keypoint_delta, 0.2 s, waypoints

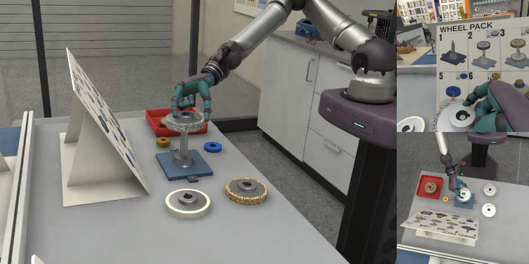R -4 357 958, 1 70 -72, -97 -15 -17, 45, tips 14 5 124, 14 86 125, 6 45 63, -10 43 56, -22 42 51. Base. Camera 504, 2 39 92, 100 -5 0

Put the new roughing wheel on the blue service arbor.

R499507501486497497516502502t503531496i503470496m500500500r500500500l500500500 B500500500
